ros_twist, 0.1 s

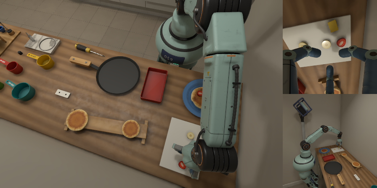R 571 266 84, -1 0 -100, 86 -50 -1, 44, tips 0 -30 133, 26 15 132, -26 15 133. Base. Camera 656 128 723, -33 -22 -92, -48 88 -4

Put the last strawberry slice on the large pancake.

twist: {linear: {x: 0.096, y: 0.012, z: -0.036}, angular: {x: 0.00, y: 0.00, z: 0.00}}
gripper: {position: 0.044}
thumb: {thumb_x: 0.000, thumb_y: 0.000, thumb_z: 0.000}
index: {index_x: 0.000, index_y: 0.000, index_z: 0.000}
middle: {middle_x: 0.000, middle_y: 0.000, middle_z: 0.000}
cmd_vel: {linear: {x: 0.000, y: 0.000}, angular: {z: 0.00}}
